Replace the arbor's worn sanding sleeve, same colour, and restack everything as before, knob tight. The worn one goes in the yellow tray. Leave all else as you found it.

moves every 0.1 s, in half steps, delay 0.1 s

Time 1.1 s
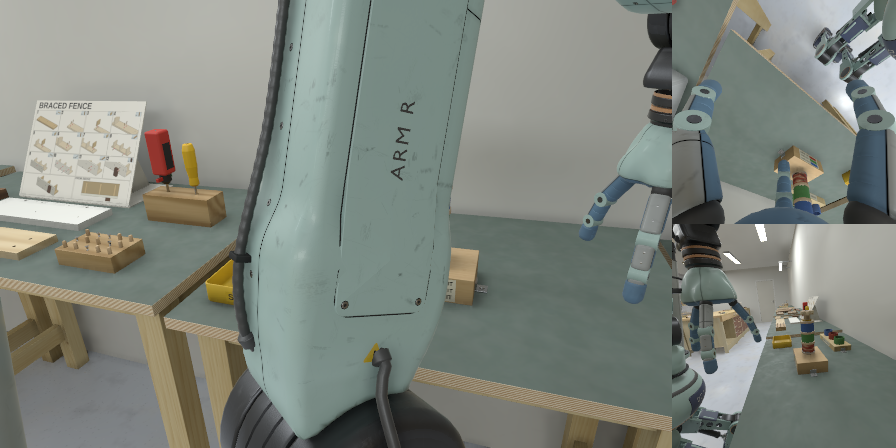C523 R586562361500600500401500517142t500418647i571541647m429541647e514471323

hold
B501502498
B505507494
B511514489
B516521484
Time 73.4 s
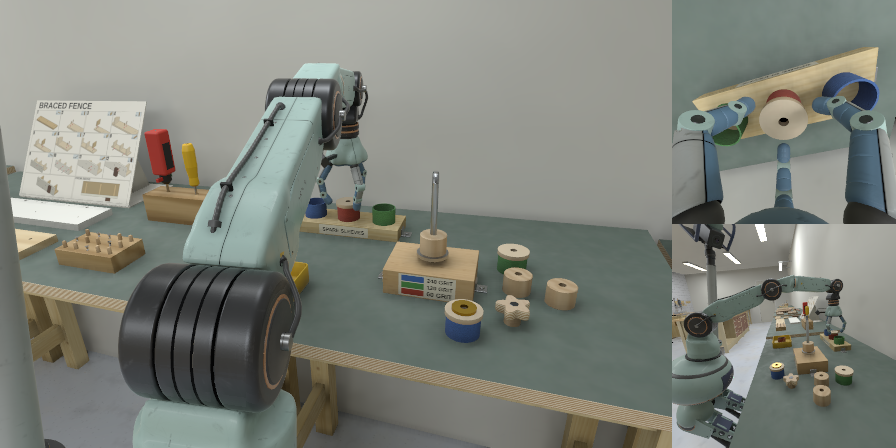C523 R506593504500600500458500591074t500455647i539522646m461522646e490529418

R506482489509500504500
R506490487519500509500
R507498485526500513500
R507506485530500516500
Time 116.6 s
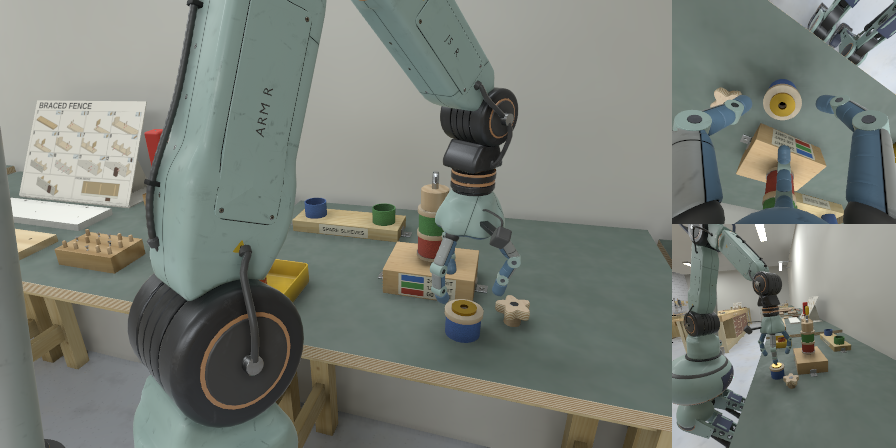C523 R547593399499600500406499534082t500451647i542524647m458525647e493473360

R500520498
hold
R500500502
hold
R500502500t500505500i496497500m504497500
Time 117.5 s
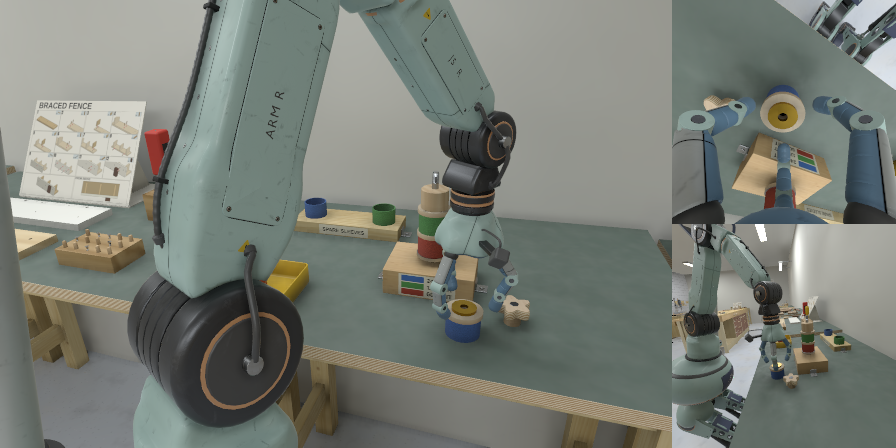C523 R547599399500600500406500535073t500456647i539522647m461522647e497475363

R500540498t500502500i497499500m503499500
R500526500t500505500i493496499m507496499
R500514500t500500501i501500500m500500501
Ri501501500m499500500
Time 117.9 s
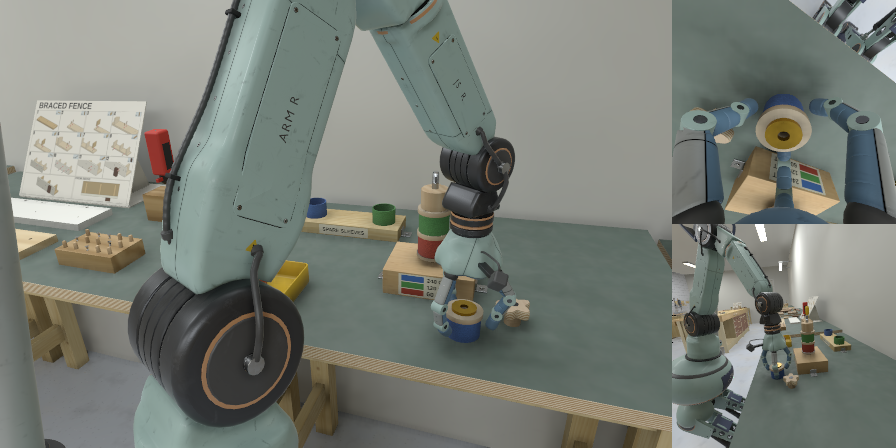C523 R548607399499600500406499534066t500459646i535520647m465520646e501478366

hold
Ri501501500
Rt500507500i495497500m505497500
Rt500513499i490494500m510494500
Rt500513499i490494500m510494500
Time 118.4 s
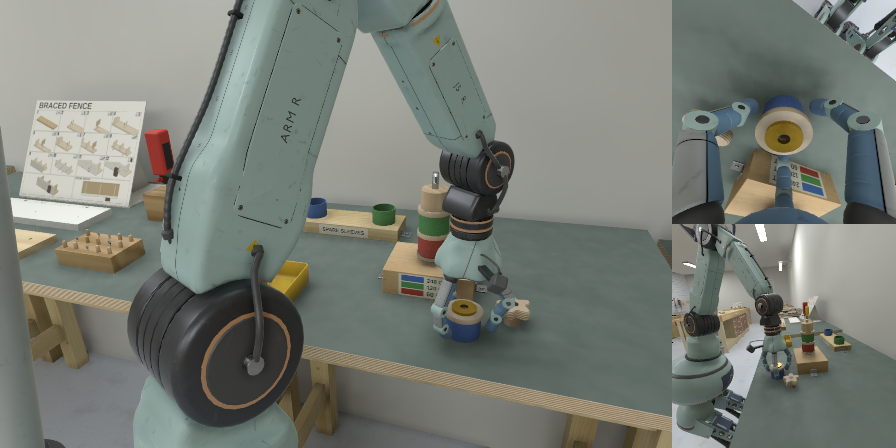C523 R548607399500600500406500534065t500460647i535520646m465520646e502479367

Rt500513500i490494500m510494500
Rt500501499i499499499m502499499
Rt500504498i494496498m506497498
Rt500507497i490494496m510494496
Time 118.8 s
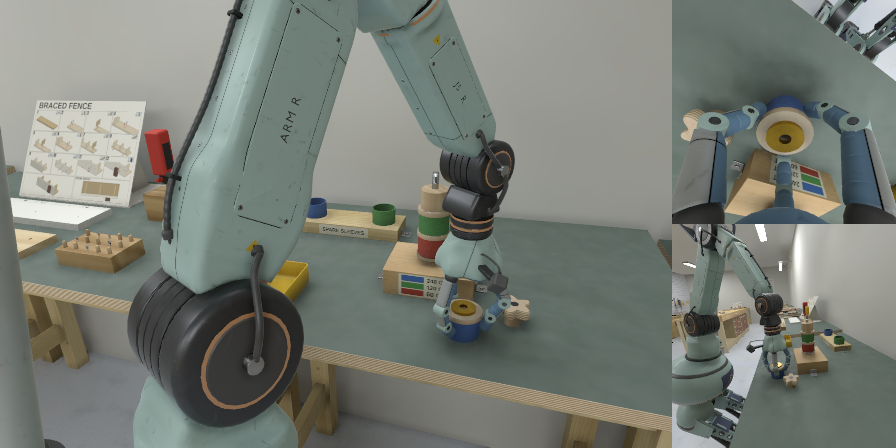C523 R548607399500600500406500535050t500468647i529517647m471517647e502478367

R500498502t500508497
R500490500
R500482500
R500466500
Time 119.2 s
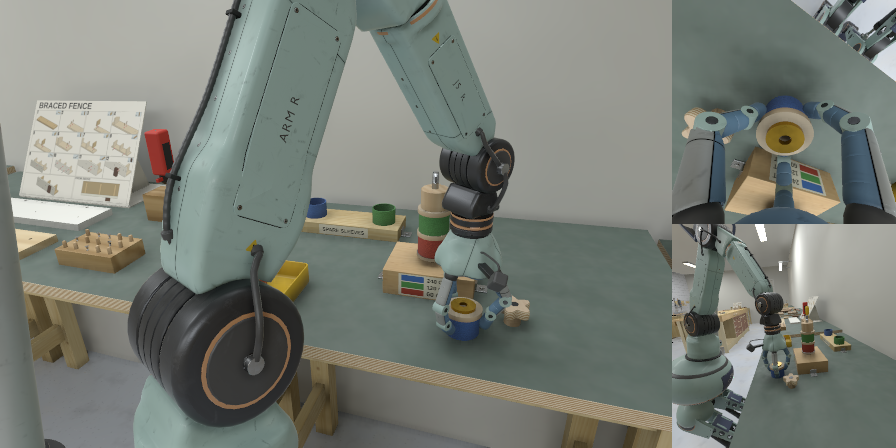C523 R548606399500600500406500534048t500469646i528516647m472516647e501478366

R500446502
R499426506500498500500
R498414514
R497406528
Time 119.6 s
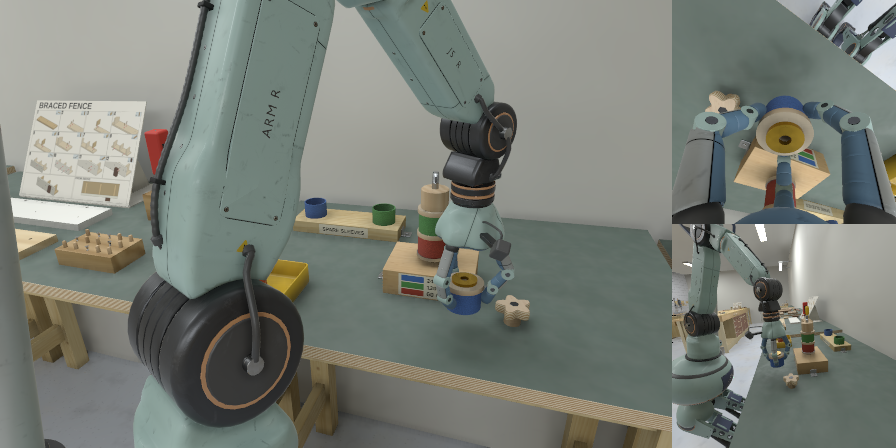C523 R548593400500600500406500534048t500469646i528516647m472516647e495475361

R495402540
R492404554
R493412564
R494412570
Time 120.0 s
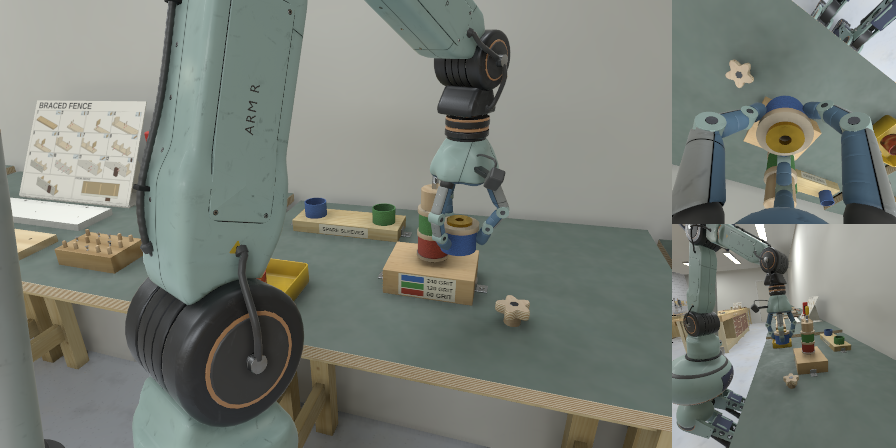C523 R546572409500600500406500534048t500469646i528516647m472516647e489472357

R492416568
R490416565
R491422563
R494432558
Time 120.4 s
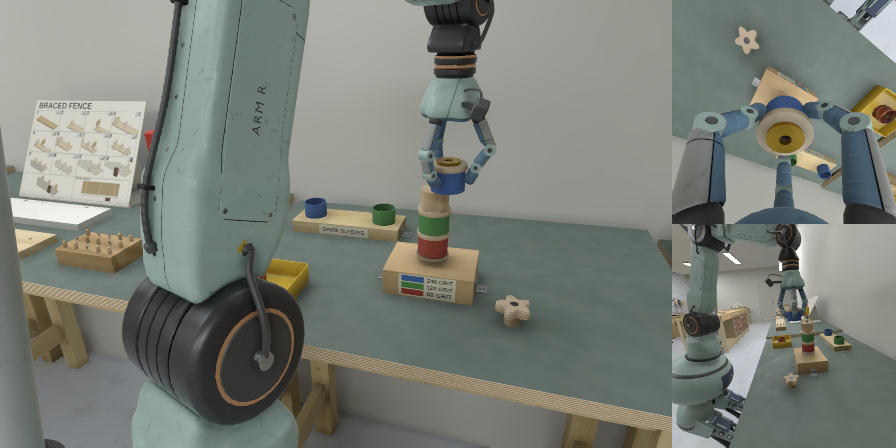C523 R545553424500600500406500534048t500469646i528516647m472516647e489472359

R495448552
R495472542
R496496534
R498522524
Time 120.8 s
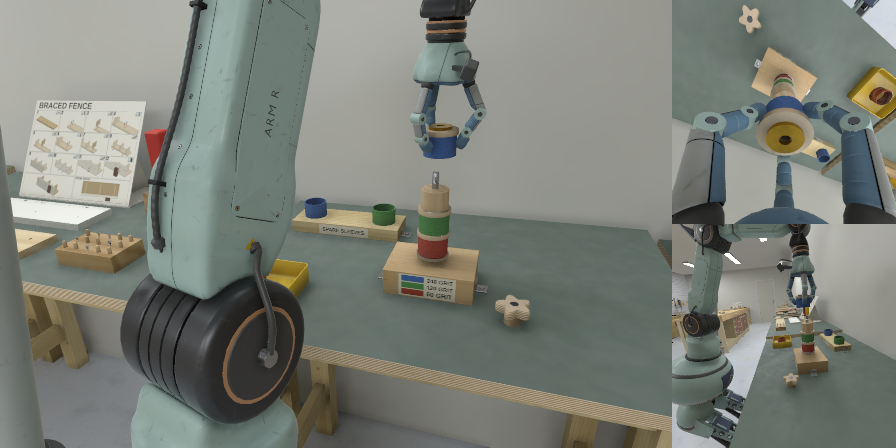C523 R543544434500600500406500534048t500469646i528516647m472516647e492475364

R499544516
R499554506
R498554502
R500540500
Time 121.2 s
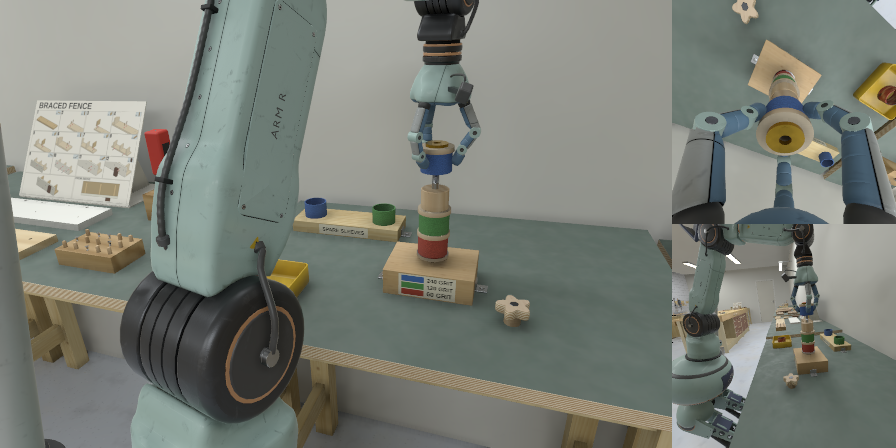C523 R543554437500600500406500534048t500469646i528516647m472516647e493476368

R500524500
R500512500
hold
hold
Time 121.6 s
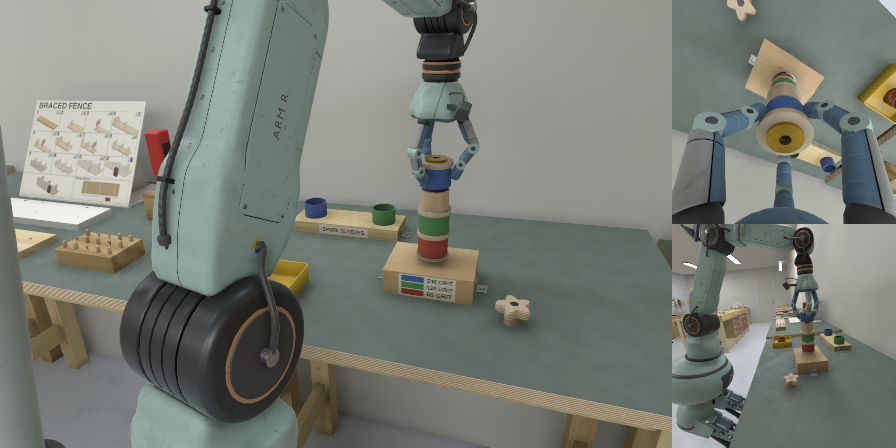C523 R543559437500600500406500534048t500469646i528516647m472516647e494477368

hold
R500502500
R500506500
R500508500
R500510500
R500510500
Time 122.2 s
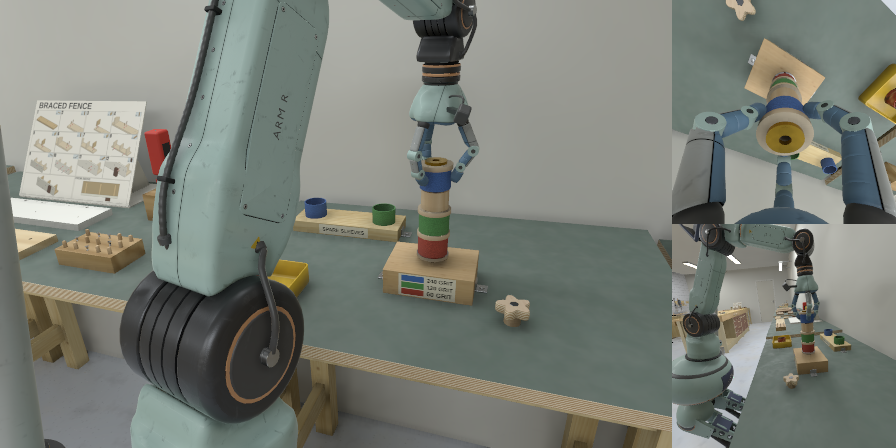C523 R543560437500600500406500534048t500469646i528516647m472516647e494477369

R500508500
R500508500
R500508500
hold
